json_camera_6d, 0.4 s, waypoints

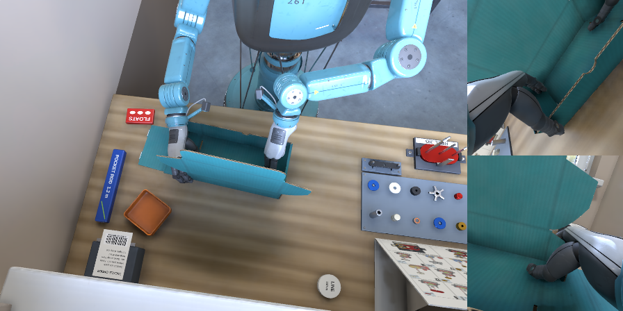R -116 44 993, 40 73 56, -38 68 -62, 43, tips 29 21 123, 20 80 125, 4 79 125. L 123 0 972, 20 32 93, 34 -91 25, 85, tips 15 1 125, 21 -95 126, 5 -102 125. Base. Camera 969, 0 -33 -94
{"right": {"position": [-0.116, 0.044, 0.993], "rotation": [0.835, -0.035, -0.549, -0.381, 0.683, -0.623], "gripper": 0.043, "thumb": [0.029, 0.021, 0.123], "index": [0.020, 0.080, 0.125], "middle": [0.004, 0.079, 0.125]}, "left": {"position": [0.123, 0.000, 0.972], "rotation": [-0.920, -0.264, 0.290, 0.338, -0.908, 0.245], "gripper": 0.085, "thumb": [0.015, 0.001, 0.125], "index": [0.021, -0.095, 0.126], "middle": [0.005, -0.102, 0.125]}, "base": [0.000, 0.000, 0.000]}

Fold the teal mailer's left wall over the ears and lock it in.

{"right": {"position": [-0.115, 0.048, 1.003], "rotation": [0.848, -0.027, -0.529, -0.372, 0.682, -0.630], "gripper": 0.051, "thumb": [0.016, 0.013, 0.124], "index": [0.020, 0.078, 0.125], "middle": [0.004, 0.079, 0.125]}, "left": {"position": [0.125, 0.002, 0.973], "rotation": [-0.924, -0.255, 0.284, 0.326, -0.914, 0.240], "gripper": 0.082, "thumb": [0.015, 0.000, 0.125], "index": [0.021, -0.094, 0.126], "middle": [0.004, -0.100, 0.126]}, "base": [0.000, 0.000, 0.000]}
